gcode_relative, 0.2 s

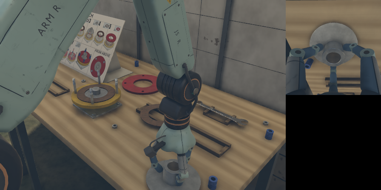R 365 -151 35, 0 -1 -100, 79 61 -1, 57, tips 0 -37 146, 31 18 146, -31 18 146. Base. Camera -141 -288 544, 80 35 -48, 40 -92 0

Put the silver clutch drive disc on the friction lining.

G91 G1 X-0.2 Y0.4 Z-0.3 A0.0 B0.0 C0.0 S61.3
M100 (thumb) 0.0 3.3 -0.2
M100 (index) -3.3 -1.6 -0.2
M100 (middle) 3.2 -1.7 -0.2
